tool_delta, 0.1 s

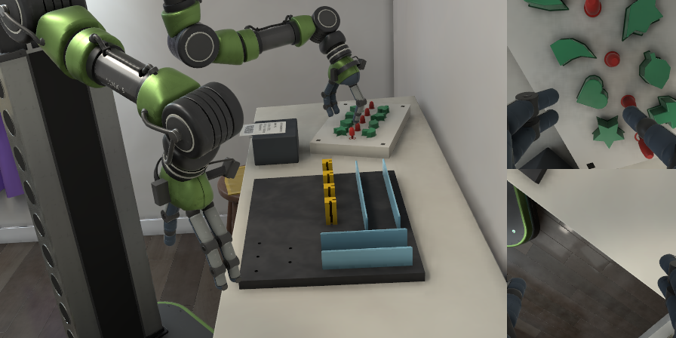R -132 481 756, 0 100 0, 63 0 -78, 126, tips 0 -75 146, 12 74 147, -12 74 147. L 178 589 1541, -2 100 5, 63 5 -78, 62, tips 0 40 145, 12 -40 147, -12 -40 147. Base. Camera 656, -4 42 90, 99 11 0

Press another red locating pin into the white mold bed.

R502501500500500500500 L498501489506498500506t500506502i500500500m500500500 B500500500
